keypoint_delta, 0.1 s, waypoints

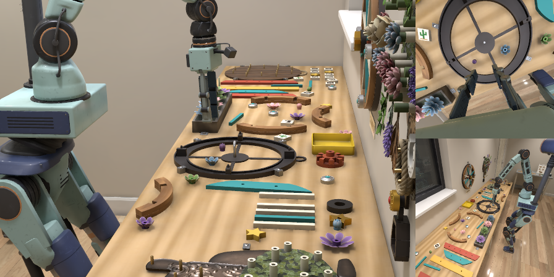R -5 447 1734, 6 100 -2, -34 0 -94, 44. Base. Camera 1368, -1 29 96, 100 3 0

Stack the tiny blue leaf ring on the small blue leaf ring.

R500525433500500499499499499 B500500500
